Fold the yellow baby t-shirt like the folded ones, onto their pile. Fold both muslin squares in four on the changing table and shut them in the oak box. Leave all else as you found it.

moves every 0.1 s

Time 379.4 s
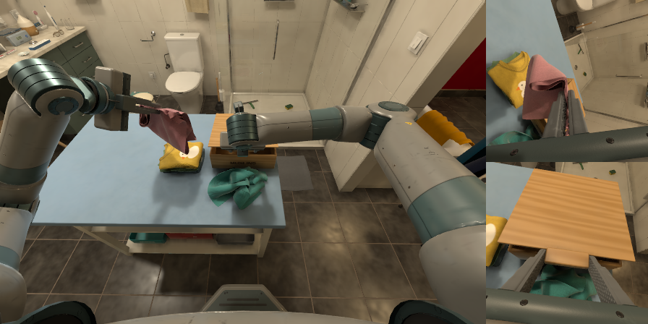C550 R496628372500582557600500499080e581572338 L431584372521564574517423562006e362598295 E500550

R501483502
hold
hold
hold
hold
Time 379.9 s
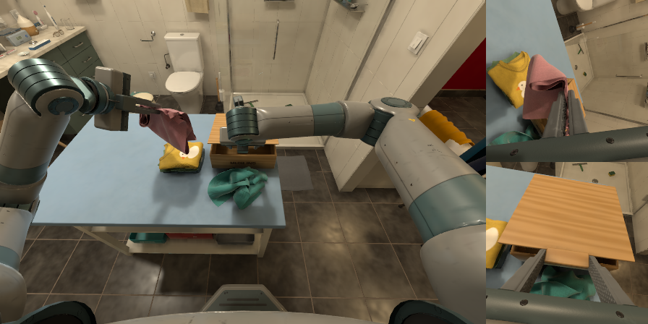C550 R496624373500582557600500499080e581570338 L431584372521564574517423562006e362598295 E500550

R501487503
R501474506
R501460512
R501455515
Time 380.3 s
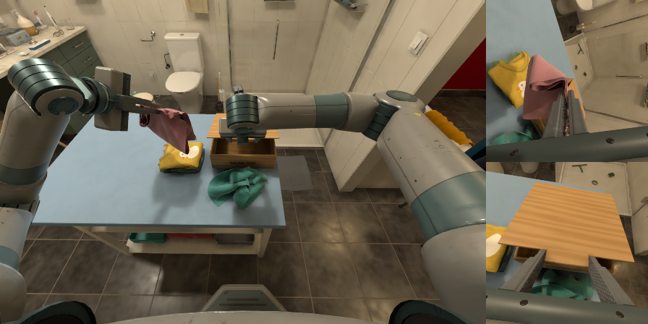C550 R496616375500582557600500499080e581566339 L431584372521564574517423562006e362598295 E500550

R501452520
R501452523
R501453526e498469502 Le501501501
R501455528
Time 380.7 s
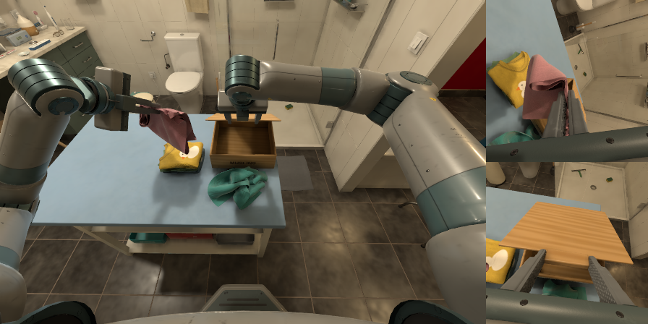C550 R496600383500582557600500499080e580556340 L431584372521564574517423562006e362598295 E500550

R501457530503500500500
R502459533505500500500
R502460535507500500500
R502463537508500500500
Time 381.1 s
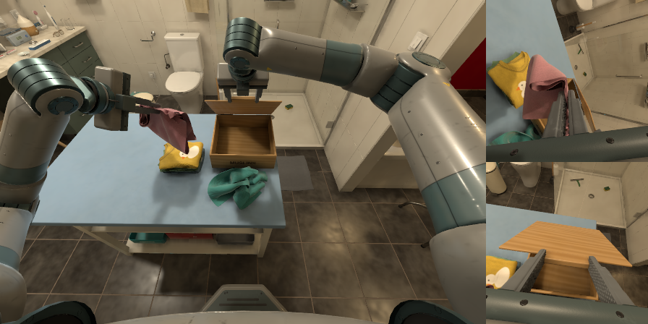C550 R496587395500580560600500499080e579547340 L431584372521564574517423562006e362598295 E500550

R502465540509500500500
R502468542509500500500
R502471543509500500500
R502473544509500500500
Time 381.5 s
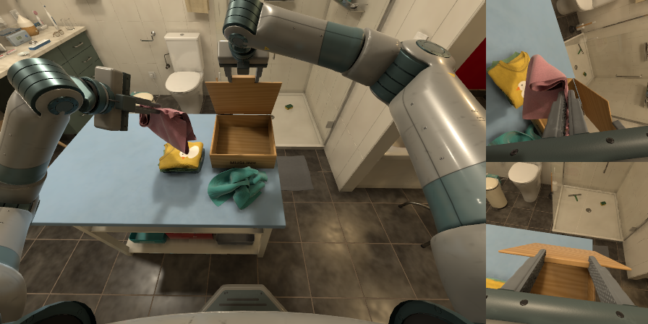C550 R496578408500575566600500500080e577542340 L431583372521564574517423562006e362598295 E500550

R502476546509500500500
R502479548509500500500
R502482548509500500500
R502485548509500500500
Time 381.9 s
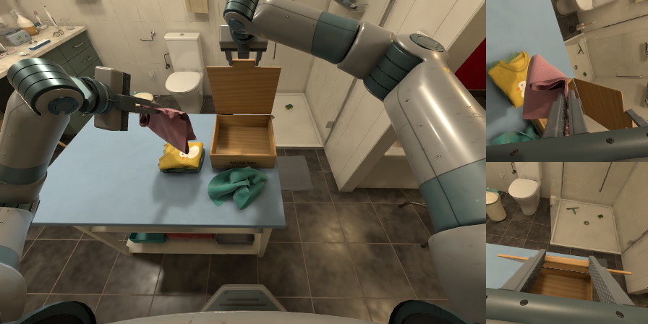C550 R497571424500569572600500500080e573540341 L431583372521564574517423562006e362598295 E500550

R502489547509500500500
R502492545508500500500
R502495541508500500500
R503497538507501500500
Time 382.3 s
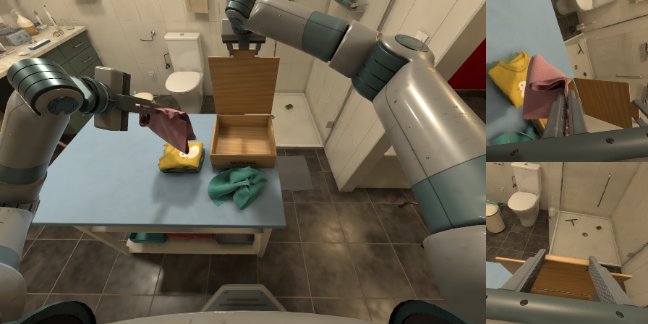C550 R497568441500562579600500500080e567541341 L431584372521564574517423562006e362598295 E500550

R502499532506501500500
R502500525505501500500
R502500515
hold
